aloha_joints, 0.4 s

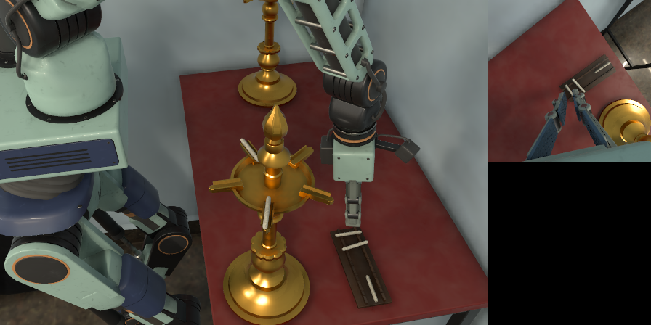R joints 48 49 36 116 -69 28 59, 472 -156 801, 13 -6 -99, -35 -94 1, 16. Torso joints 375. Base. Camera 193 -650 1466, 12 69 -71, 99 -17 0
[0.846, 0.863, 0.620, 2.029, -1.211, 0.490, 1.038, 0.12, 0.375, 0.000, 0.000, 0.000]

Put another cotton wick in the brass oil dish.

[0.915, 0.996, 0.746, 1.894, -1.075, 0.702, 0.538, 0.12, 0.375, 0.000, 0.000, 0.000]
